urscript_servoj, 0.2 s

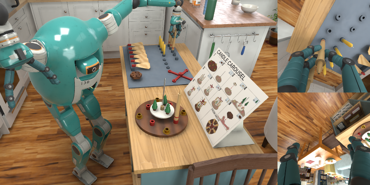R joints 97 127 -39 124 122 -93 -57, 334 -387 339, 34 0 -94, 0 100 0, 126, tips 0 -75 146, 12 74 147, -12 74 147. L joints 123 128 -112 73 -78 88 -140, 255 730 140, 0 0 -100, -30 -95 0, 0, tips 0 8 144, 12 -14 146, -12 1 143. Torso joints 426. Base. Camera 901 -633 728, -46 66 -60, 82 58 1
servoj([1.6867, 2.2197, -0.6789, 2.1663, 2.1210, -1.6200, -0.9951]) # right
rq_move(0) # right
set_thumb([0.000, -0.075, 0.146]) # right
set_index([0.012, 0.074, 0.147]) # right
set_middle([-0.012, 0.074, 0.147]) # right
servoj([2.1385, 2.2336, -1.9488, 1.2752, -1.3537, 1.5370, -2.4431]) # left
rq_move(255) # left
set_thumb([0.000, 0.008, 0.144]) # left
set_index([0.012, -0.014, 0.146]) # left
set_middle([-0.012, 0.001, 0.143]) # left
set_torso([0.426])
set_base([0.000, 0.000, 0.0000])

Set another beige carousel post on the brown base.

servoj([2.1371, 2.2334, -1.9431, 1.2733, -1.3550, 1.5443, -2.4439]) # left
set_thumb([0.000, -0.009, 0.134]) # left
set_index([0.012, 0.008, 0.137]) # left
set_base([0.000, 0.000, 0.0003])
